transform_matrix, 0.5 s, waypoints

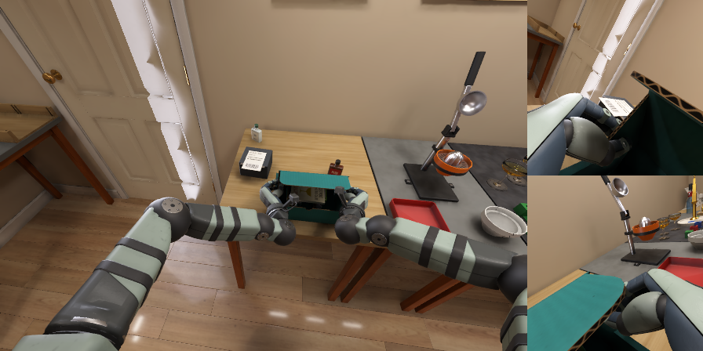R 630 -195 130, 84 32 -43, 36 -93 0, 0, tips 13 34 104, 17 46 105, 3 45 105, -10 53 101. L 648 24 118, 92 -35 -18, -36 -93 -1, 1, tips 13 -30 103, 17 -44 105, 4 -43 104, -10 -41 101. Base. Head 7 45. Camera 134 9 661, 70 9 -70, 12 -99 0
right matrix: 0.399 0.360 0.843 0.630 0.157 -0.933 0.324 -0.195 0.903 0.003 -0.429 0.130; gripper: 0.000; thumb: 0.013 0.034 0.104; index: 0.017 0.046 0.105; middle: 0.003 0.045 0.105; ring: -0.010 0.053 0.101
left matrix: 0.162 -0.355 0.921 0.648 -0.072 -0.935 -0.348 0.024 0.984 -0.010 -0.177 0.118; gripper: 0.001; thumb: 0.013 -0.030 0.103; index: 0.017 -0.044 0.105; middle: 0.004 -0.043 0.104; ring: -0.010 -0.041 0.101
base: 0.000 0.000 0.000
head: 0.122 0.780

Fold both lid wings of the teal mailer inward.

right matrix: 0.402 0.364 0.840 0.632 0.158 -0.932 0.328 -0.194 0.902 0.000 -0.432 0.128; thumb: 0.014 0.045 0.100; index: 0.017 0.038 0.102; middle: 0.003 0.043 0.104
left matrix: 0.164 -0.363 0.917 0.648 -0.075 -0.932 -0.355 0.023 0.984 -0.010 -0.180 0.115; gripper: 0.000; thumb: 0.012 -0.035 0.102; index: 0.016 -0.032 0.100; middle: 0.003 -0.040 0.103; ring: -0.010 -0.040 0.101
